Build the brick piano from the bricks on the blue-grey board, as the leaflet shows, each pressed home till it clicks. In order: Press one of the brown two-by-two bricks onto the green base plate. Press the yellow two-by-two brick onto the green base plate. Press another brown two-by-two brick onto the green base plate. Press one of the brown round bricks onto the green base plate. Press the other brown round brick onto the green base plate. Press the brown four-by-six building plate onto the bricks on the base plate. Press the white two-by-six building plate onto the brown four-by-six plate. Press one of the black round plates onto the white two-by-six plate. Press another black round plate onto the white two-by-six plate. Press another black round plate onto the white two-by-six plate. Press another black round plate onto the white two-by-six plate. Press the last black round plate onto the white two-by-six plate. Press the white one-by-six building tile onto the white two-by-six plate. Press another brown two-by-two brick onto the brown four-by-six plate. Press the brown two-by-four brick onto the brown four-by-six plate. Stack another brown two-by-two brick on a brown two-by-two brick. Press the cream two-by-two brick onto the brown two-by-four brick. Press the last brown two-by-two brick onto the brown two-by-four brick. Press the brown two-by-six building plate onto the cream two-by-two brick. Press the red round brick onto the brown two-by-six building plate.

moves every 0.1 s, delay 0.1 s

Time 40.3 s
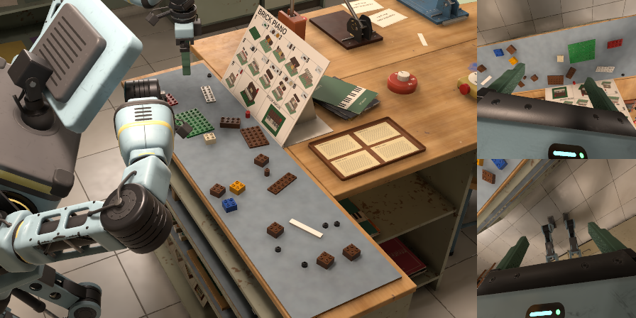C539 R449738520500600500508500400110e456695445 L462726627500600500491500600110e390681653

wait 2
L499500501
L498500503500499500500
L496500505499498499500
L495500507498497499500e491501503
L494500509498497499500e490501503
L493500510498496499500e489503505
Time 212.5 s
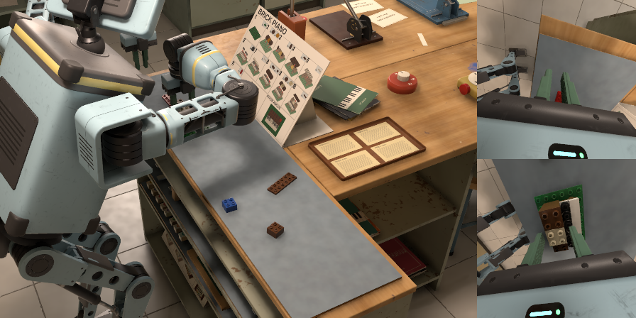C539 R454785656500600500588500548046e499735593 L415782714500600500587500550018e339727726

R501484498
R506479490500499500500
R513479478500498500500
R520486466500498500500
R524494458500497500500
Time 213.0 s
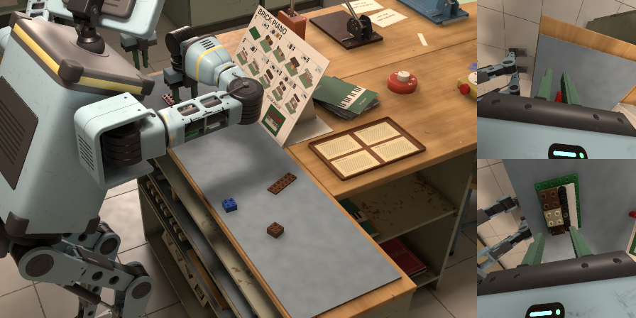C539 R458776650500600500587500550046e502731589 L415782714500600500587500550018e339727726

R526498455500496501500e522499453
R527500454499496501500
R526500455499496500500
R526500454499496500500
R526500454499497500500
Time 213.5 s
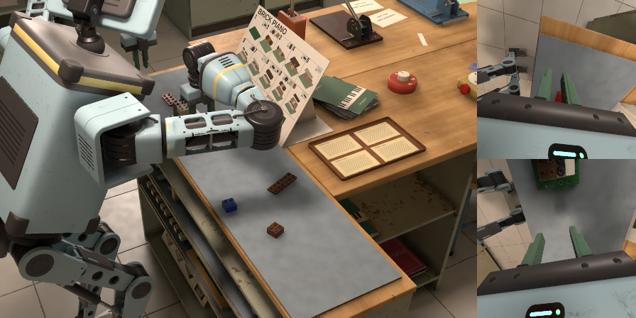C539 R472775625500600501583500556046e513732563 L415782714500600500587500550018e339727726

R527500454499497500500
R527500455500496500500e500498442
R526500455500496500500e496497440
R526500454499496500500e491498441
R527500455499496500500e486498443
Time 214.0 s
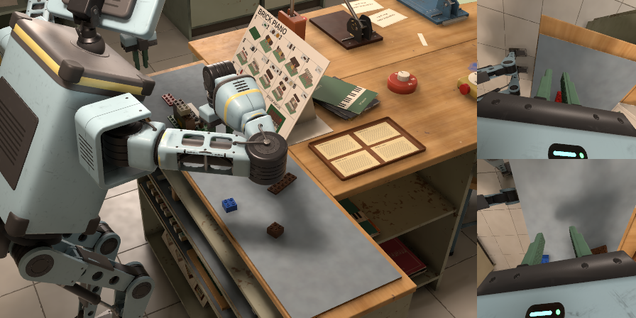C539 R488775597500600500578500562046e513732525 L415782714500600500587500550018e339727726

R527501455500497500500
R527501454500497500500
R526502454499496500500
R526502455499496500500
R526503455500496500500
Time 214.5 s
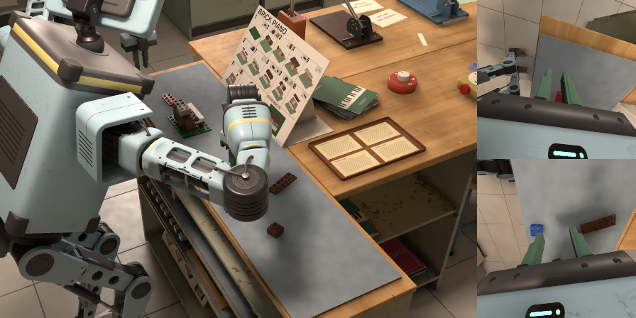C539 R503776572499600500574500568046e500730496 L415782714500600500587500550018e339727726

R526505455500497499500
R526508455499497499500
R526511456499496500500
R525517457500496500500e475497477
R522522461500497500500e478498482
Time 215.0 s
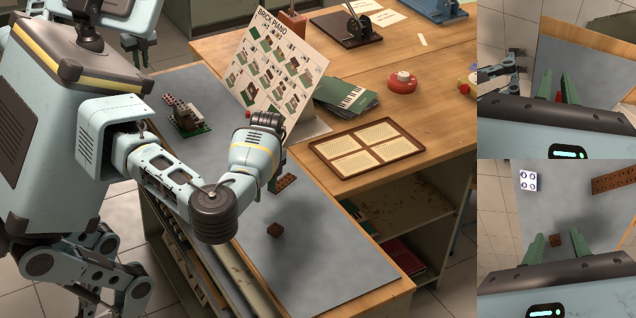C539 R516780550500600500569500572046e487727481 L415782714500600500587500550018e339727726

R516524472500498499500e486500488
R510523484
R504517493
R501510498500499500500
R500505500
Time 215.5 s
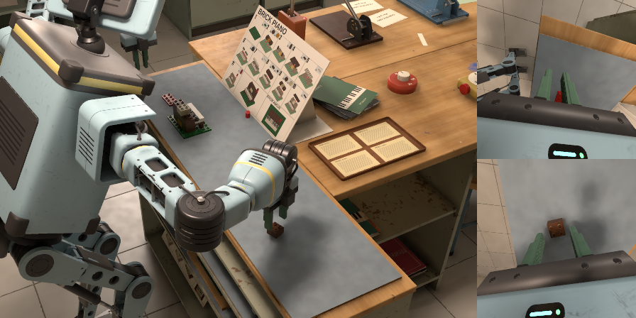C539 R522791539500600500567500574046e480727475 L415782714500600500587500550018e339727726

hold
hold
hold
R500504500
R500508500499501500500
R500511500
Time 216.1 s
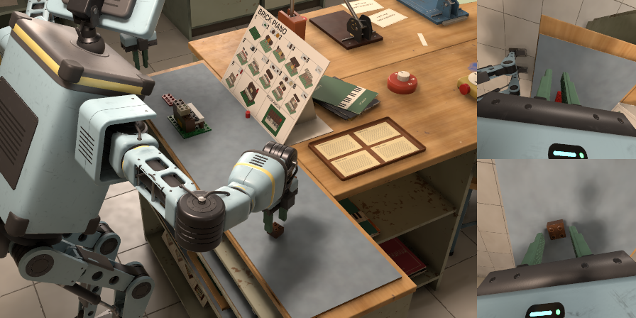C539 R522793539500600500567500574046e480727475 L415782714500600500587500550018e339727726

R500512500500500500500
R499509500
R500505500
R500502500
hold
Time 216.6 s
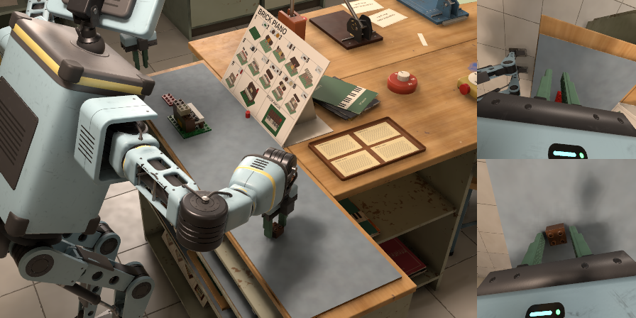C539 R522798539500600500567500574046e481728476 L415782714500600500587500550018e339727726

hold
R500500500500500500460
R500500500500500500460
R500500500500500500460
R500500500500500500468
hold
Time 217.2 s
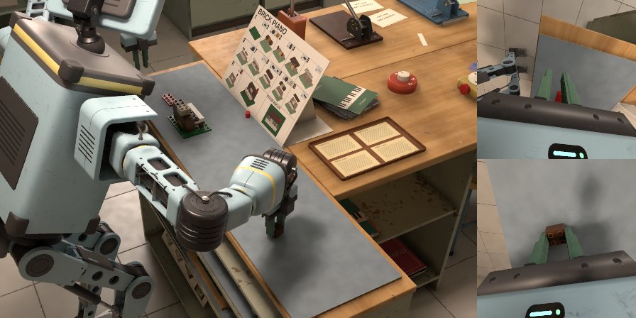C539 R522798539500600500567500574030e481728476 L415782714500600500587500550018e339727726

hold
R500496500
R499488501
R496478507
R492470515500501500500
R486469525500503500500
R480472534500503500500
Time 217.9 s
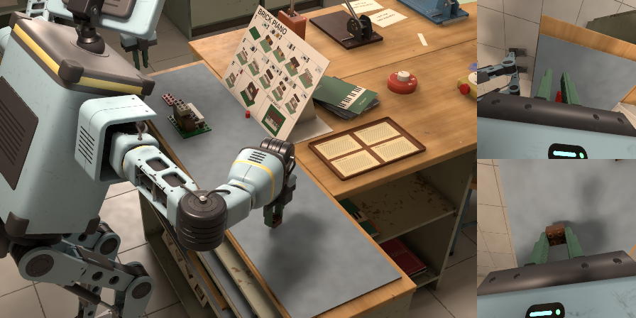C539 R519787544500600500568500573030e482727477 L415782714500600500587500550018e339727726

R477478541500503500500
R475484543500504501500
R475487545500504501500
R474490545500504501500e532503537
R473493546500504500500e531501540
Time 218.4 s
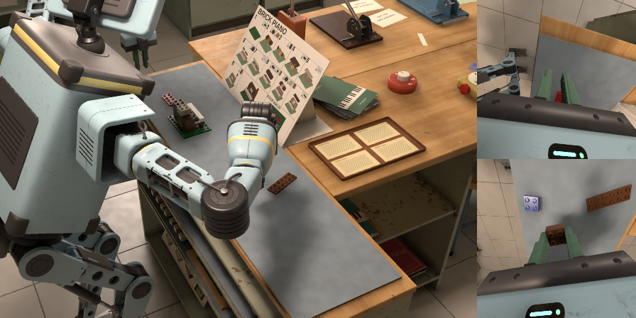C539 R506777566500600500573500568030e498730493 L415782714500600500587500550018e339727726

R473494545501504500500e528502544
R473496545500504500500e527502550
R474497546500504500500
R473498547500504500500
R473499546501504501500
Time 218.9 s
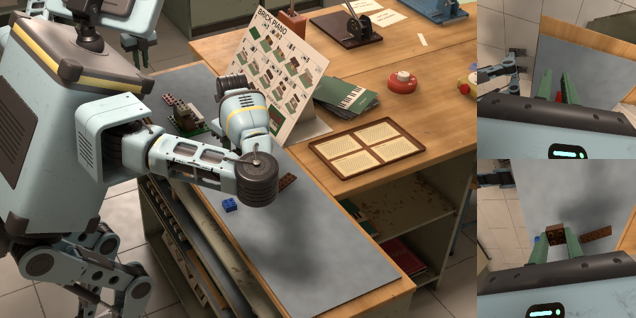C539 R493775589501600499578500563030e510731515 L415782714500600500587500550018e339727726

R474499545501504501500e511499555
R474499545501504501500
R473499546501504501500
R474499546501504502500
R474500545501504503500
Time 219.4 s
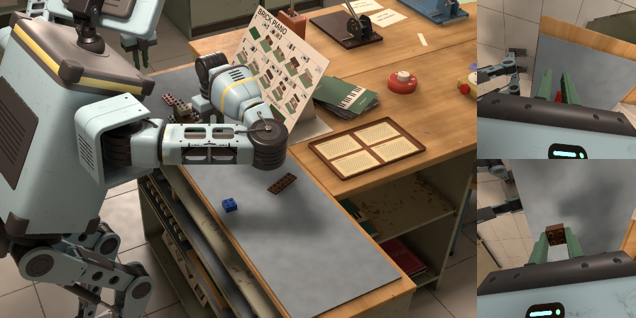C539 R477774616499600500583501556030e515732553 L415782714500600500587500550018e339727726

R475500545501504503500e491499548
R475500545501504503500e488498547
R474501545502504503500e485500545
R476503541502503503500
R482505533502502504500
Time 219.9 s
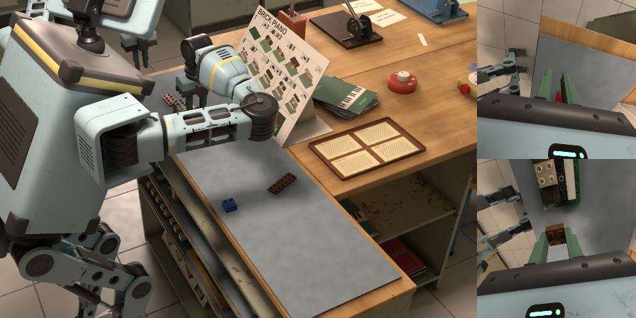C539 R464774639493600501586505550030e509731574 L415782714500600500587500550018e339727726

R488508522501502503500
R495508510501501502500
R499506503
R500503501501500501500
hold
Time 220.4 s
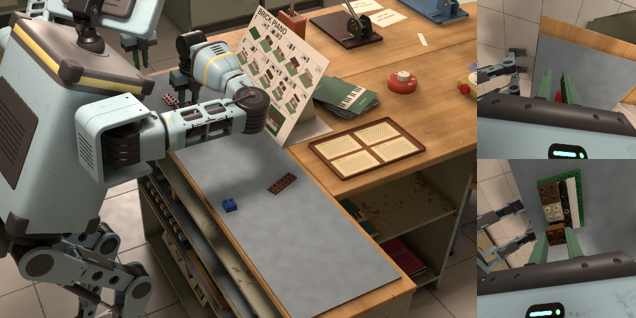C539 R459777649489599503587508548030e505734583 L415782714500600500587500550018e339727726

hold
hold
R501500499
R502502499
R502503500
R501505500
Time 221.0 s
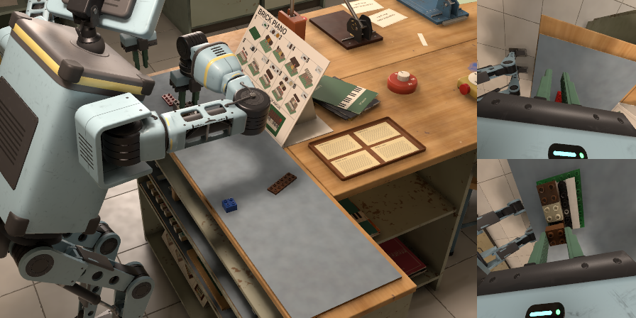C539 R459778649488599504587508548030e506735582 L415782714500600500587500550018e339727726

R500506500
R500506500
R500505500
R500505500
R500506500
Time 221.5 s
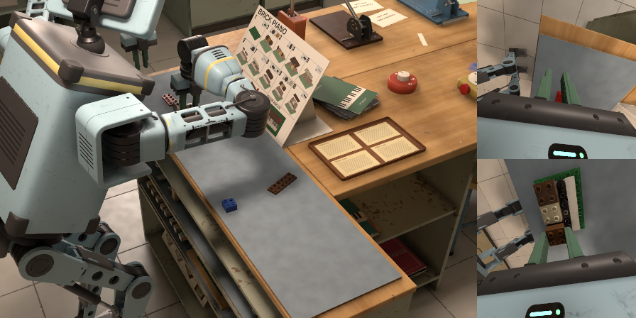C539 R459781649488599504587508548030e505737582 L415782714500600500587500550018e339727726

R500506500
R500505500
R499503500
R498502501
R497501501
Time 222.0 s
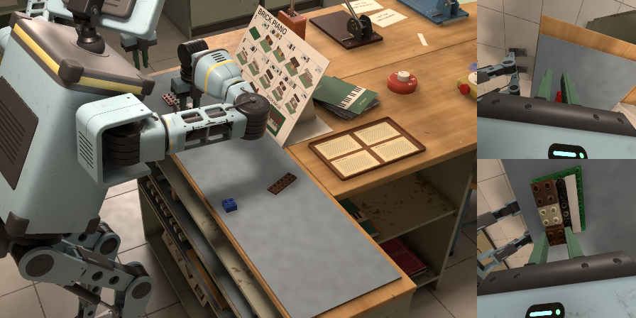C539 R459784649488599504587509548030e505738582 L415782714500600500587500550018e339727726

R498501500499500497500
R499502500497500490500
R500504500497500489500
R500505500498500494500
R500507500
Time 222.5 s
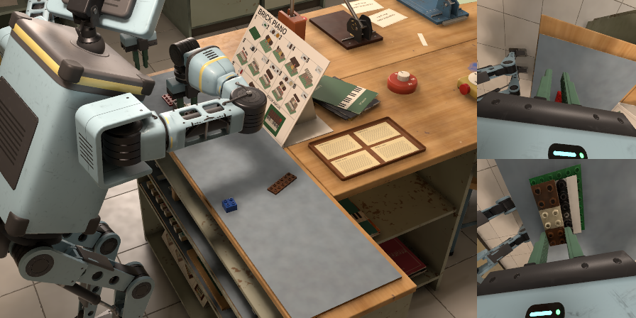C539 R458784649500600500588500548030e503735587 L415782714500600500587500550018e339727726

R500509500
R500509500
R500511500
R500513500
R500500500
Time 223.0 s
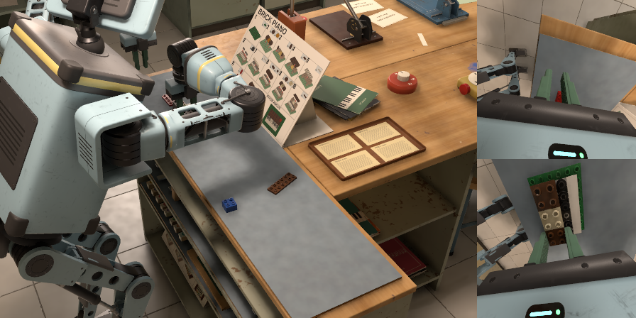C539 R458785649500600500588500548030e503736587 L415782714500600500587500550018e339727726

hold
hold
R500500500
hold
hold
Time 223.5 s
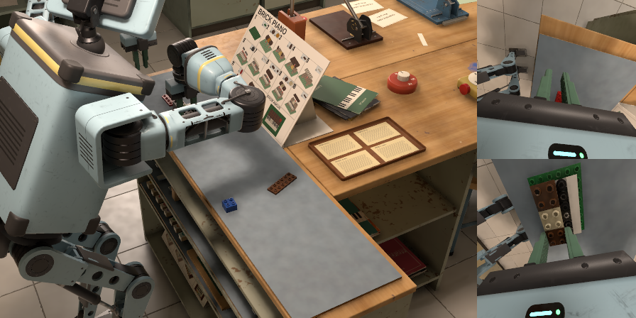C539 R458785649500600500588500548030e503736587 L415782714500600500587500550018e339727726

R500500500500500500510
hold
hold
hold
R500498500
R500491500
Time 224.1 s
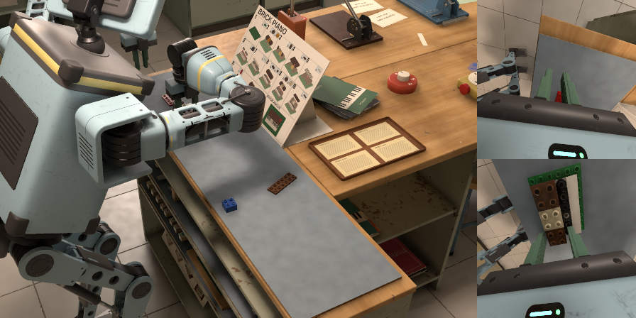C539 R458785649500600500588500548040e503736587 L415782714500600500587500550018e339727726

R503483498500501501500
R510479491500505501500
R519480483500509500500
R528487475500514500500
R534494470500517500500
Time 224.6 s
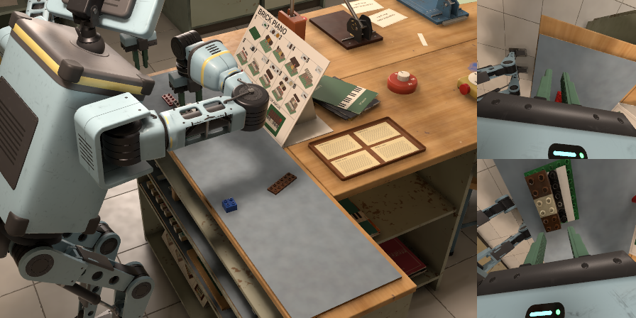C539 R464776644500600500592500539040e508732579 L415782714500600500587500550018e339727726

R537498467500518500500e517498455
R536500467500518500500e514498455
R536500467500518500500e511499455
R536500468499518500500
R537500468499518500500
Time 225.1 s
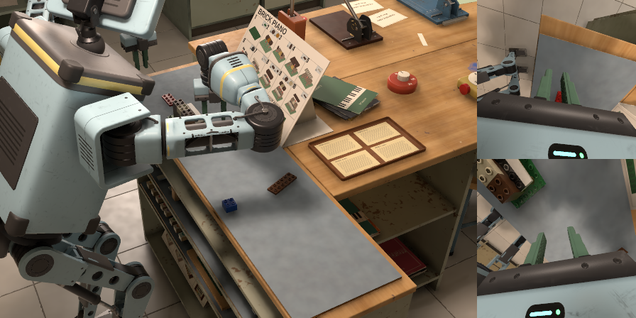C539 R484775626500600501600500506040e515732554 L415782714500600500587500550018e339727726

R537501467500518500500
R537502468500518500500
R536503468500518500500
R536504468499518500500e496498461
R536506468499518500500
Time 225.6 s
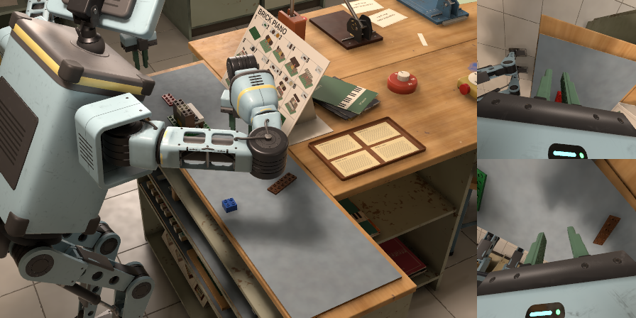C539 R504776608500600501596501471040e514732531 L415782714500600500587500550018e339727726

R536508468500518500500
R536512468500518500500
R536516468500518499500
R532521471500516499500
R522524480500511500500
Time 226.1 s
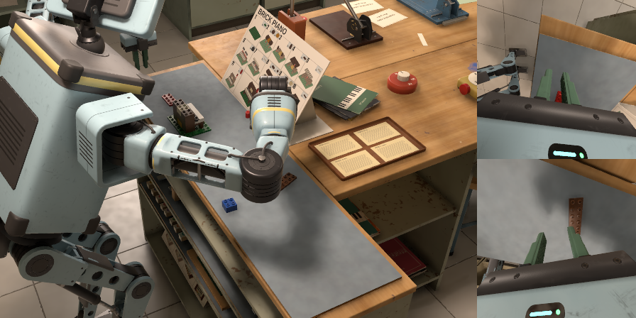C539 R524783591500600501580500441040e510735514 L415782714500600500587500550018e339727726

R513524488500506500500
R506517495
R502509499
R500504500
hold
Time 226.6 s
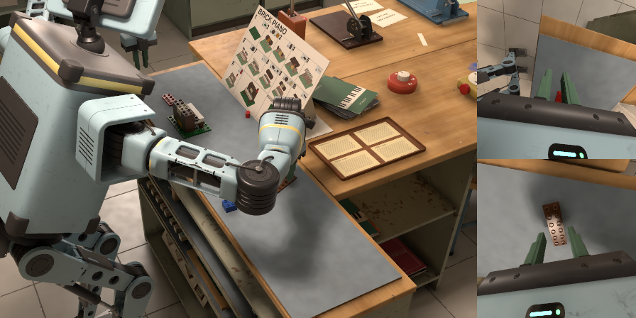C539 R529791586500600501575501434040e509737512 L415782714500600500587500550018e339727726

hold
R500504501499501500500
R500509501e501499502
R500512501
R500511500
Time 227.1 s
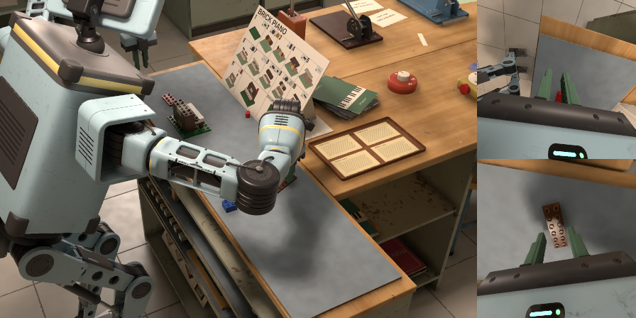C539 R529794587500600500575500434040e509737513 L415782714500600500587500550018e339727726

R500509500
R500505500
R500503500
hold
hold
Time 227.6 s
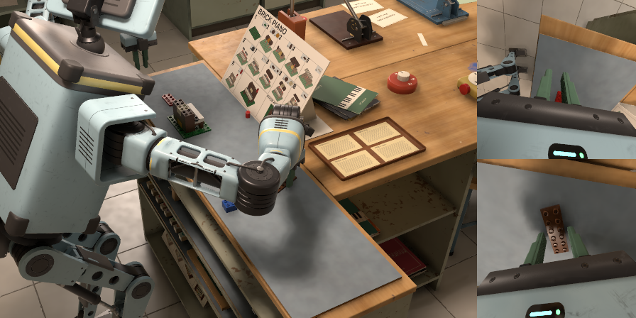C539 R529798587500600500575500434040e509738513 L415782714500600500587500550018e339727726

hold
R500499500500500500460
hold
hold
hold
hold
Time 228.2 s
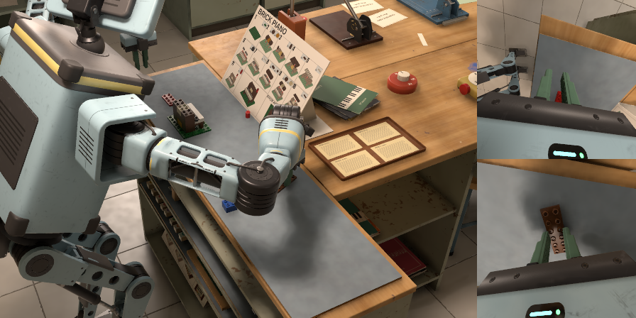C539 R529798587500600500575500434025e509738513 L415782714500600500587500550018e339727726

hold
R500496501
R499488501
R495479505500498500500
R488471511500495500500
R480469519500491500500
R472472527500487500500
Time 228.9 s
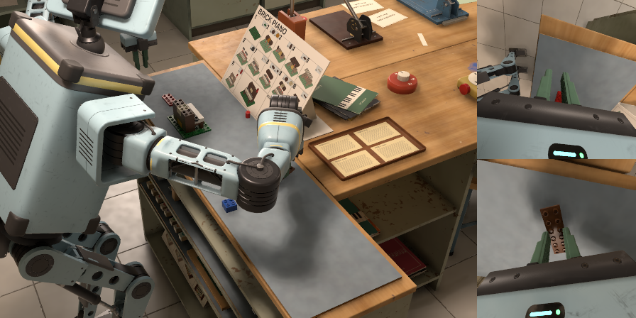C539 R526789589500600500577500436025e509736514 L415782714500600500587500550018e339727726

R467478531500484500500e509492528
R464483533500483500500e509493532
R463487534500483500500e508496535
R462490535500482500500e506498540
R463493536500482501500e504498543
